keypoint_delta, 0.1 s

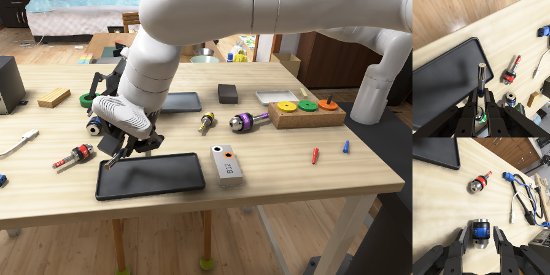R -237 368 629, -52 69 -50, -80 -60 0, 43. L -145 341 465, -35 89 28, -88 -42 22, 11. Camera 413, 3 56 83, 100 -5 0

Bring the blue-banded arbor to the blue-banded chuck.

R494509496501500499501500499 L508491507504500501480493496
